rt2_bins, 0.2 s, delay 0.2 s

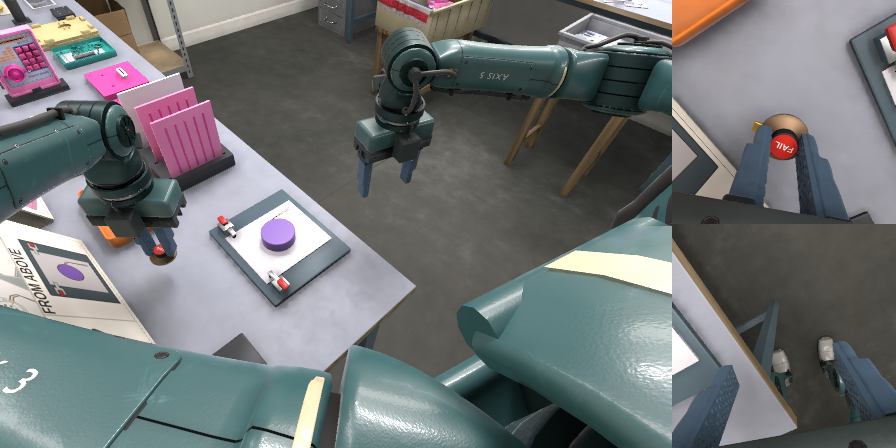R 463 -2 898, -1 1 -100, -1 -100 -1, 74. L 509 365 871, 0 -1 -100, -46 -89 1, 20. Base. Camera 99 295 1328, 56 -32 -76, -45 -89 4

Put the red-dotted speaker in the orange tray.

0 128 128 128 128 128 128 84 116 141 128 128 128 135 255 129 128 121
